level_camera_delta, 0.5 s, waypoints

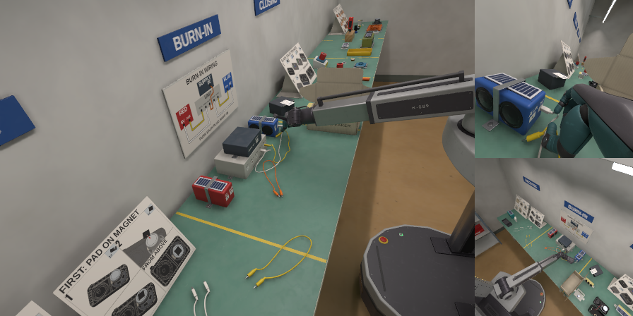R 142 721 1245, -33 87 36, 36 -24 90, 5, tips 17 30 104, 18 65 105, 6 37 87, -9 31 78, -18 32 70. Base. Camera 785, -9 58 81, 99 15 0

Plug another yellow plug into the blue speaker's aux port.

R516483493477480506501t500500500i500500500m500499500r500500500l500500500 B500500500
